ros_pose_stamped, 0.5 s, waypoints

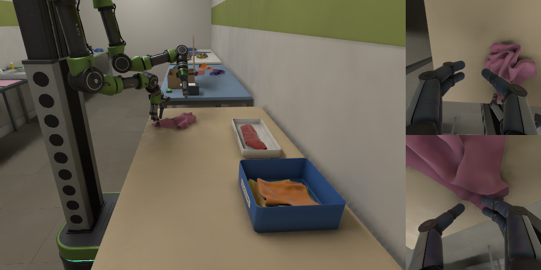R 315 145 33, 0 0 -100, -37 -93 0, 30, tips 0 -25 145, 12 23 146, -12 23 146. L 470 273 131, 8 0 -100, 0 -100 0, 30, tips 0 24 146, 12 -23 147, -12 -23 147. Base. Camera 497 -1219 524, 4 91 -40, 100 -5 0
right_pose: {position: {x: 0.3145, y: 0.1448, z: 0.0326}, orientation: {x: 0.982, y: -0.189, z: 0.001, w: 0.000}}
right_gripper: {position: 0.0304}
right_thumb: {thumb_x: 0.0000, thumb_y: -0.0246, thumb_z: 0.1451}
right_index: {index_x: 0.0115, index_y: 0.0228, index_z: 0.1463}
right_middle: {middle_x: -0.0115, middle_y: 0.0229, middle_z: 0.1463}
left_pose: {position: {x: 0.4696, y: 0.2725, z: 0.1311}, orientation: {x: 0.999, y: 0.002, z: 0.042, w: 0.001}}
left_gripper: {position: 0.0299}
left_thumb: {thumb_x: 0.0000, thumb_y: 0.0238, thumb_z: 0.1456}
left_index: {index_x: 0.0115, index_y: -0.0233, index_z: 0.1468}
left_middle: {middle_x: -0.0115, middle_y: -0.0231, middle_z: 0.1466}
base: {forward: 0.0000, left: 0.0000, turn_left: 0.000}

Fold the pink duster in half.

right_pose: {position: {x: 0.3194, y: 0.1339, z: 0.0237}, orientation: {x: 0.982, y: -0.189, z: 0.001, w: 0.000}}
right_gripper: {position: 0.0309}
right_thumb: {thumb_x: 0.0000, thumb_y: -0.0245, thumb_z: 0.1451}
right_index: {index_x: 0.0115, index_y: 0.0229, index_z: 0.1462}
right_middle: {middle_x: -0.0115, middle_y: 0.0230, middle_z: 0.1462}
left_pose: {position: {x: 0.4697, y: 0.2725, z: 0.1310}, orientation: {x: 0.999, y: 0.002, z: 0.042, w: 0.000}}
left_thumb: {thumb_x: 0.0000, thumb_y: 0.0237, thumb_z: 0.1456}
left_index: {index_x: 0.0115, index_y: -0.0232, index_z: 0.1468}
left_middle: {middle_x: -0.0115, middle_y: -0.0240, middle_z: 0.1470}
base: {forward: -0.0001, left: 0.0001, turn_left: 0.000}
